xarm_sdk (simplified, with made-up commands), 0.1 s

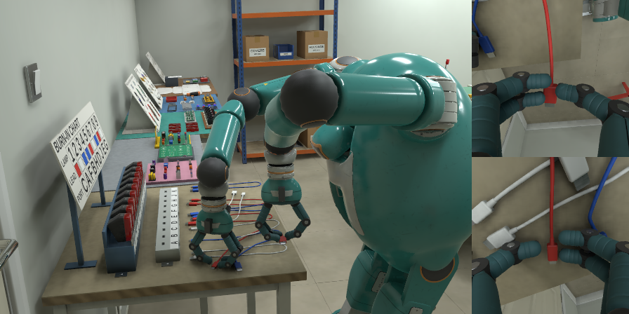R 461 82 -1, 2 3 -100, -90 44 0, 18, tips 0 -19 130, 12 17 130, -12 17 131. L 310 146 82, 1 12 -99, -98 18 1, 7, tips 0 14 129, 12 -7 130, -12 -13 130. Base. Camera 521 1140 587, -11 -95 -29, -99 12 -4
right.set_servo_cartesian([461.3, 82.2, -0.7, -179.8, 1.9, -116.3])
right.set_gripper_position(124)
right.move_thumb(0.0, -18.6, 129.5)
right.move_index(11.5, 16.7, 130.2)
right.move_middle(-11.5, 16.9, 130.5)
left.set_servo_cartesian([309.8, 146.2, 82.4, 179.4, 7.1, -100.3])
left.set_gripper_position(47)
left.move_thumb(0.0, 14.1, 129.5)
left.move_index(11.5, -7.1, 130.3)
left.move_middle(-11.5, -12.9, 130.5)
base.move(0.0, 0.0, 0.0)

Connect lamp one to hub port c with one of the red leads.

right.set_servo_cartesian([461.3, 82.2, -3.1, -179.9, 1.9, -116.3])
right.set_gripper_position(58)
right.move_thumb(0.0, -13.7, 129.5)
right.move_index(11.5, 12.7, 131.1)
right.move_middle(-11.5, 12.0, 130.5)
left.set_servo_cartesian([310.0, 146.1, 82.5, 179.4, 7.1, -100.3])
left.set_gripper_position(0)
left.move_thumb(0.0, 0.4, 121.0)
left.move_index(11.5, 3.9, 123.8)
left.move_middle(-11.5, -0.9, 124.2)
base.move(-0.1, -0.1, 0.0)
